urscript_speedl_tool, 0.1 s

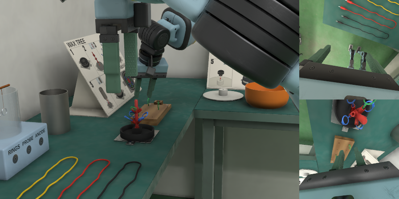R -28 303 1219, -18 92 35, -95 -8 -28, 31. L -45 125 616, 0 100 0, 17 0 99, 110. Base. Camera 416, -1 26 97, 100 2 0

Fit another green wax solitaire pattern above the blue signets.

speedl(in_tool([-0.121, -0.113, 0.065, -0.59, -0.35, -1.06]), a=5) # right
rq_move(183) # right
speedl(in_tool([0.000, 0.000, 0.000, 0.00, 0.00, 0.00]), a=5) # left
rq_move(0) # left
set_base([0.000, 0.000, 0.00])
